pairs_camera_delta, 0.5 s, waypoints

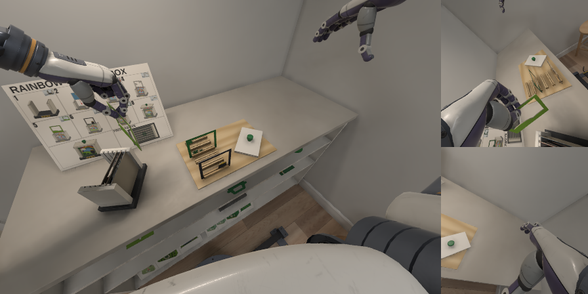R 311 -253 395, 0 66 75, -26 -72 64, 96, tips 15 -37 106, 21 130 107, 4 130 108, -12 131 104, -31 125 84. L -254 -84 361, 1 62 79, -76 52 -40, 0, tips 16 -42 122, 21 -55 124, 4 -53 122, -10 -40 65, -21 -39 59. Base. Camera 472, 0 -67 -75

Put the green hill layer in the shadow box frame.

R: position x=-1 y=-1 z=+0 thumb thumb_x=+0 thumb_y=+1 thumb_z=+1 index index_x=+0 index_y=-1 index_z=+0 middle middle_x=+0 middle_y=+0 middle_z=+0 ring ring_x=+0 ring_y=+0 ring_z=+0 little little_x=+0 little_y=+0 little_z=+0 | L: position x=-72 y=+62 z=-36 rotation rx=+1.1 ry=+26.2 rz=+27.9 grip=+1 thumb thumb_x=+2 thumb_y=-10 thumb_z=-4 index index_x=+0 index_y=+5 index_z=-2 middle middle_x=+0 middle_y=+4 middle_z=-2 ring ring_x=+0 ring_y=+0 ring_z=+1 little little_x=+0 little_y=+1 little_z=+1 | base forward=+0 left=+1 turn_left=+0.0
